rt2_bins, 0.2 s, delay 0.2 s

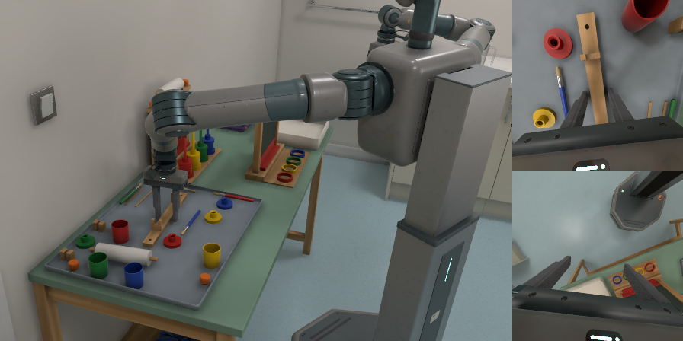R 423 -384 1110, 1 0 -100, 0 100 0, 128. L 543 486 778, 0 0 -100, 79 61 0, 48. Base. Camera -665 1206 1671, 66 -60 -46, -65 -76 6

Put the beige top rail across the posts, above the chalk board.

0 128 128 128 128 128 128 0 128 128 128 128 128 128 213 128 128 128
